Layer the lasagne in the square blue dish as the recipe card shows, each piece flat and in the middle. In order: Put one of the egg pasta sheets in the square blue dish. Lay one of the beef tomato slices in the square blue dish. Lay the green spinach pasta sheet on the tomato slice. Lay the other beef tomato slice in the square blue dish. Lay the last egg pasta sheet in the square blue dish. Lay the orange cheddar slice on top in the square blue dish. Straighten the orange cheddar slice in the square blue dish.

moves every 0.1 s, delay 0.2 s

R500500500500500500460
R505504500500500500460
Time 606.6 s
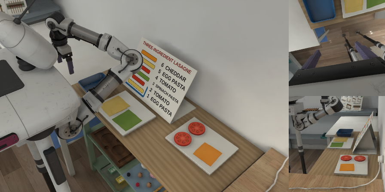C541 R408684512501600500564499423110e487657485

R513510501500500500460
R524518501e519515485
R533526502e526512470
R539531502500501500460e528513463
R543533502500501500469e527512458
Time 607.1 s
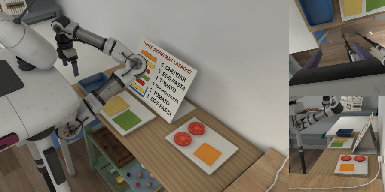C541 R413689512500600500564500423099e492660482

R545534502e525518460
R545534502e521514458
R545534502e517513459
R545534502501501499500e515518463
R543533502
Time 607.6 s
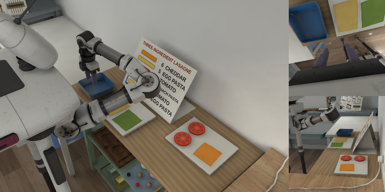C541 R438708513500600499563500423054e505668460

R542531502
R535526501
R526520501
R516512501
R507505500
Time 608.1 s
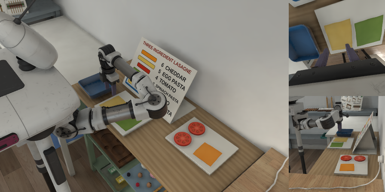C541 R458724514500600500563500422054e512680444

hold
hold
R500502501
R499512501
R499523500
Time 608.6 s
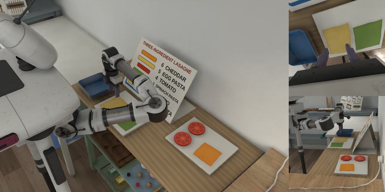C541 R461726514500600500563500422054e513682441

R498529500
R499530500
R499524500
R500517499
R500512500
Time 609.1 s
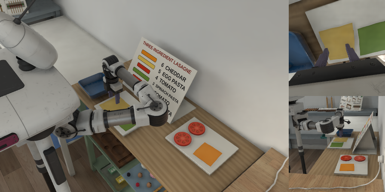C541 R460739514500600500563500422054e513688441

R500510500
R500508500
R500507500
R500504500
hold
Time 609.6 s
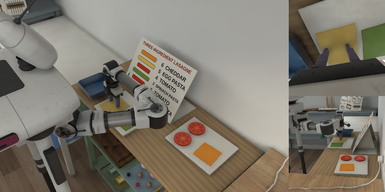C541 R460745514500600500563500422054e513691441

hold
R500502500499500500490
R500503500499500500490
R500504500500500500490
hold
R500504500500500500490
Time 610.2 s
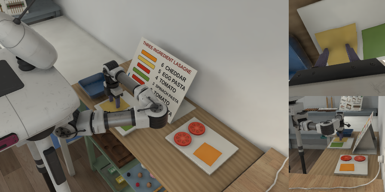C541 R460745514500600500563500422054e513691442

R500503500500500500490
R500504500500500500490
R500504500500500500490
R500504500500500500490
R500504500500500500490
hold
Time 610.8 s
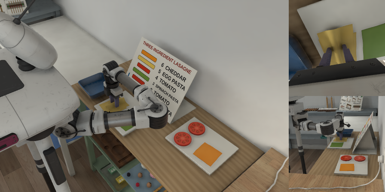C541 R460745514500600500563500422036e513691441

R500504500500500500490
R500504500500500500490
R500504500499500500490
R500504500499500500491
R500504500500500500494
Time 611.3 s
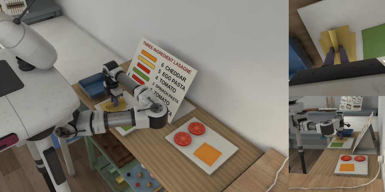C541 R460745514500600500563500422012e513691441

hold
hold
hold
R500498500
R500490500500500500490
R500477500
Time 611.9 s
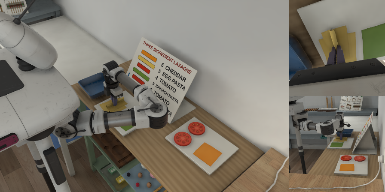C541 R460745514501600500563500422004e513691441

R499465501
R494458507
R488458515
R479471526500501501500
R471485536
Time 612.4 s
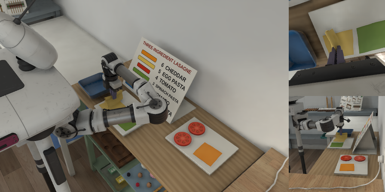C541 R459732515501600500563500422004e513684443

R468496541
R467500542
R468501540
R471501537501501500500
R477501530
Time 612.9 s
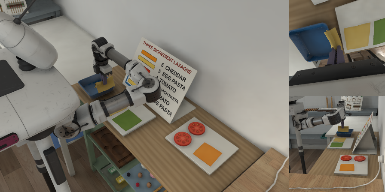C541 R445724533500600499562499422004e505676467

R484500522
R492500511
R497500504
hold
hold
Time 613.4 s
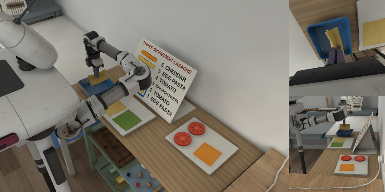C541 R434724547500600500561500421004e497675482

hold
hold
R500518500
R498534501500501500500
R495532506
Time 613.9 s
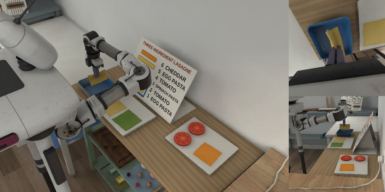C541 R434724547500600500561500421004e497675483

R492521510
R490515512
R491514513
R491513512
R492513510
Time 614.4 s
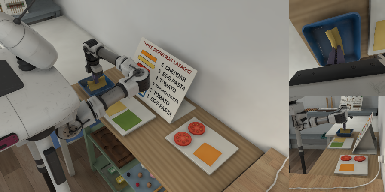C541 R431737550500600500561500421004e495681487

R497513505
R502512498
R505512494
R505511494500500500539
R503508496
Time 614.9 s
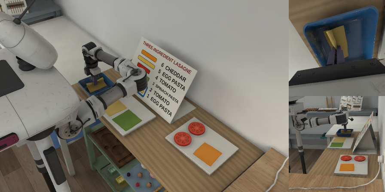C541 R428744554500600500561500421004e493685490

R501506498
hold
hold
hold
hold
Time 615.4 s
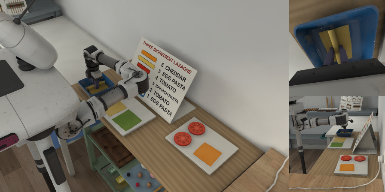C541 R429747552500600500561500421025e495686489

hold
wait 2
R501496500
R500487500
R499472500e499489499
R501462498500500500540e500485497
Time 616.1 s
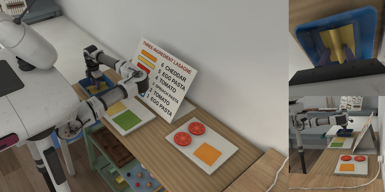C541 R430747552500600500561500421043e494686489

R510460490500500500540
R521465482500500500540
R531478473500500500540
R538491467499500500540
R541499464499500500537
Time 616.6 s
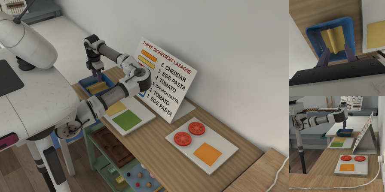C541 R436728547500600500561500421053e497678484

R542501463
R542501463
R541501464
R541501464
R541500464
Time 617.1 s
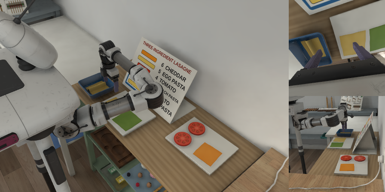C541 R457727528500600500561500421098e509679458

R542500464
R542501464e499495444
R541501464e495492445
R541500464e493499449
R541500464
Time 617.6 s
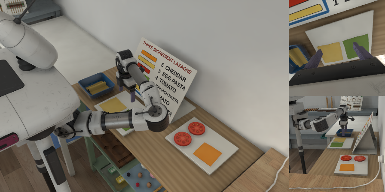C541 R477727511500600500561501421098e513682428

R542500464
R542500463e484491456
R542500463e482487459
R541500463
R541500464
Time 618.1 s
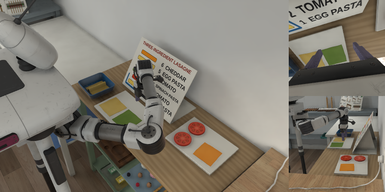C541 R502728490500600500561500421098e507682402

R542500464
R541500464499500499500
R541501464
R541500464
R539500465
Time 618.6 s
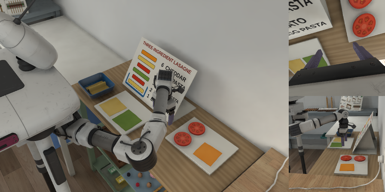C541 R523728471500600500561500421098e499683386

R536500468
R529500474
R521500482
R511500491
R503500497
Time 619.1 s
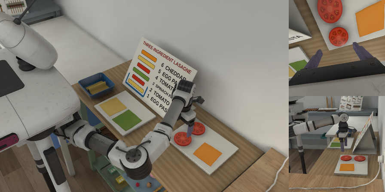C541 R542728455499600500561500421098e495685380

hold
R500500500
R500502501
R501512502
R502523503
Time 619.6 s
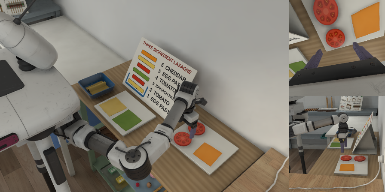C541 R544728453500600500561500421098e495685379

R502529504
R502530504
R501525502
R501518500
R500512500
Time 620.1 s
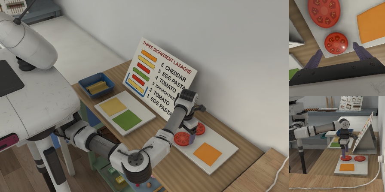C541 R544741455500600500561500421098e496691380

R500508500500500500482
R500505500
R500504500
hold
hold
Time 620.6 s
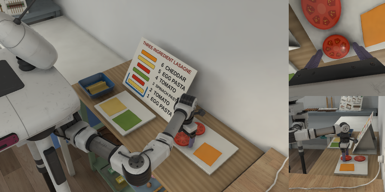C541 R545745455500600500561500421097e496694379

hold
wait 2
R500494500
R500485500
R499473501500500499497
R496464503500500500496
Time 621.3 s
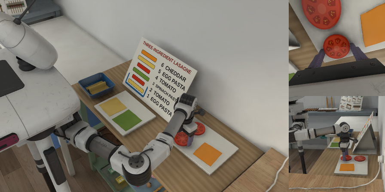C541 R545744455500600500561500421080e496693379

R485463513500500500509
R472469525
R462483533
R458494536
R457500537
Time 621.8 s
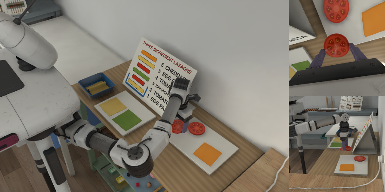C541 R536728462501600500561499421077e496685382

R456501538
R456501538501499501500
R456500538
R456500537
R456500538
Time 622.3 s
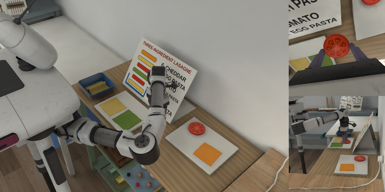C541 R513727482501600500561499421080e502681391

R456501538
R456501537
R456500537
R456500538
R456500538
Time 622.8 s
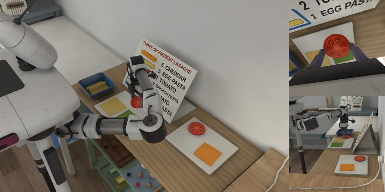C541 R490728501501600500561499421080e509677411

R456500537
R456500537
R456500537
R456500538
R456500537501500501500
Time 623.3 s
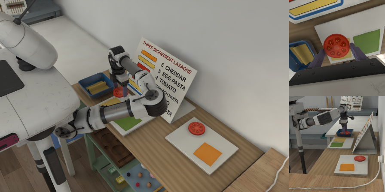C541 R466728521501600499561499421080e511672439

R457500537
R457500537
R458500536
R461500533
R469499526
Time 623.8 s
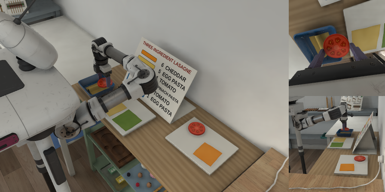C541 R443728540500600499561499421080e503669469

R478500518
R489500510
hold
hold
hold
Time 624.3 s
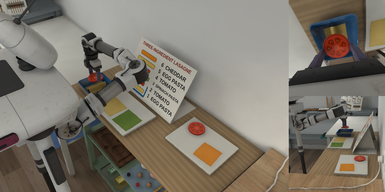C541 R431728551500600499561499421080e493669485

hold
R500512500
R500524500
R501532500
R501531500
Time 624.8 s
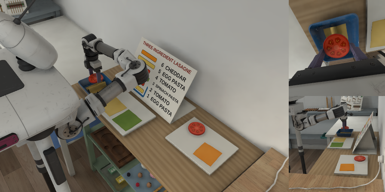C541 R431732551500600500561500421080e493670485

R501525500
R501518500
R501512500
R500508500500501500513
R500504500
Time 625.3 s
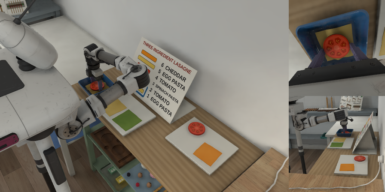C541 R431745551500600500561500421080e494676487

R500502500
hold
hold
hold
hold
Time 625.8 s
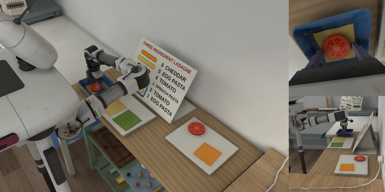C541 R431746551500600500561500421093e495678487

R500493500
R500484500
R500473500
R501465497500500500461
R508464487500499500500
R516469475
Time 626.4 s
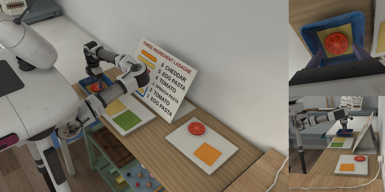C541 R431738550500600500561500421093e494675486

R524481465500498500500
R529493460
R531500457499499500500
R530502457499499500500
R530502457499498500500
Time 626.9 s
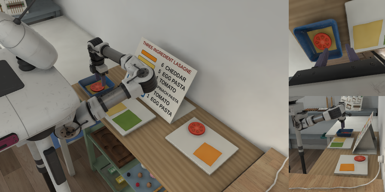C541 R442727535500600501563500422054e502668470

R530502456
R530501456499499500500
R530501457499498500500
R531501457
R531501457499499500500
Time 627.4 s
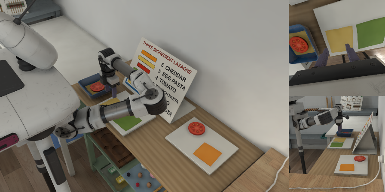C541 R458728512500600501565500424054e510671441

R529501458499499500500
R526501462499498500500
R521501470
R516501478500499500500
R509500488
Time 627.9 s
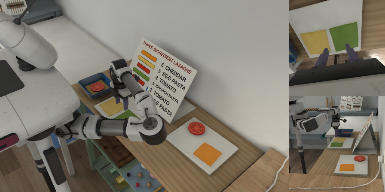C541 R472728492500600500567500426054e509678410

hold
hold
hold
R500512500499499499500
R501524501
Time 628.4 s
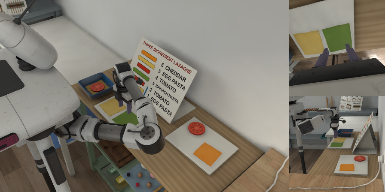C541 R476728486500600500567500426054e507681402

R501531501500499500500
R501530501
R500525500500499500500
R500519500
R500513500
